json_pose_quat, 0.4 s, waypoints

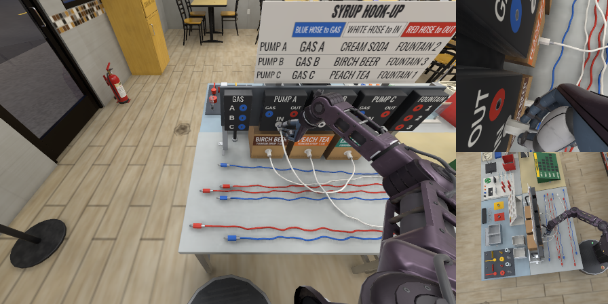R 598 -295 217, 63 61 -48, -20 -46 -86, 10, tips 13 26 104, 21 49 106, 7 49 105, -8 36 47, -18 35 43. Base. Head -9 49. Camera 128 -16 661, 65 -10 -75, -15 -99 0
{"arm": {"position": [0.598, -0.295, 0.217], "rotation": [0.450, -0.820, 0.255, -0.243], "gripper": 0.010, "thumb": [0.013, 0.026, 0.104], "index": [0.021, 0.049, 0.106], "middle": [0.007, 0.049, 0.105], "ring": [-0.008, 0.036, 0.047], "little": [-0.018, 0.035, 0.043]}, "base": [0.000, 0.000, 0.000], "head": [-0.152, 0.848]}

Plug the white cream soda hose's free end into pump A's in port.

{"arm": {"position": [0.599, -0.294, 0.217], "rotation": [0.453, -0.820, 0.252, -0.244], "gripper": 0.026, "thumb": [0.013, 0.015, 0.104], "index": [0.023, 0.060, 0.105], "middle": [0.008, 0.061, 0.104], "ring": [-0.008, 0.035, 0.048], "little": [-0.018, 0.035, 0.044]}, "head": [-0.152, 0.847]}
